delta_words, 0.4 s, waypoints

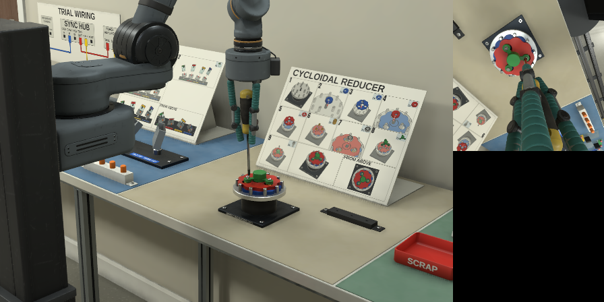R 52 465 1486, 1 100 0, -52 0 -86, 26. Base. Camera 655, 0 32 95, 100 -1 0

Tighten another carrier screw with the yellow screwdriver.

R left 2 near 4 ccw 54 close 26 B500501500
